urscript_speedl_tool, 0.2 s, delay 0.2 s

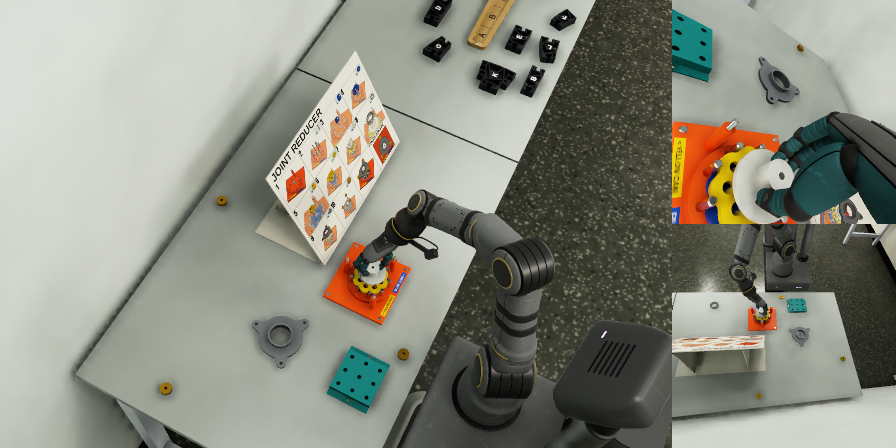R 152 1516 773, 0 100 0, -94 0 -33, 23, tips 13 21 104, 18 57 105, 3 57 106. Base. Camera 1598, 4 86 51, 100 -4 0

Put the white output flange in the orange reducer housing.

speedl(in_tool([-0.001, 0.003, 0.017, 0.00, 0.00, 0.00]), a=5)
rq_move(228)
set_thumb([0.000, 0.000, 0.000])
set_index([0.000, 0.000, 0.000])
set_middle([0.000, 0.000, 0.000])
set_base([0.000, 0.000, 0.00])
